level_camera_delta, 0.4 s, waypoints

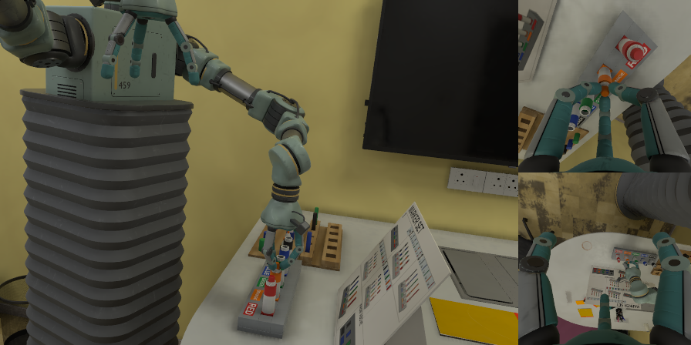R -192 17 793, 0 100 0, 52 0 85, 142, tips 0 -82 147, 71 41 147, -71 41 147. L 78 411 954, -1 100 2, -58 1 -81, 14, tips 0 16 147, 13 -7 146, -13 -7 147. Base. Camera 534, 2 21 98, 100 -9 0

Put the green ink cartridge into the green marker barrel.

R500500500 L500500500500500500516t500508500i508495500m493496500 B500500500
